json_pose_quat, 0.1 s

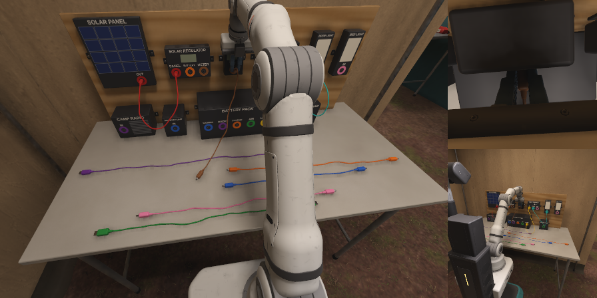R 728 -7 268, 32 0 -95, 0 -100 0, 13. Base. Head -8 44. Camera 5 138 550, 71 -10 -70, -14 -99 0
{"arm": {"position": [0.728, -0.007, 0.268], "rotation": [0.001, 0.987, 0.001, 0.160], "gripper": 0.013}, "base": [0.000, 0.000, 0.000], "head": [-0.141, 0.769]}

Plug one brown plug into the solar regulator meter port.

{"arm": {"gripper": 0.000}}
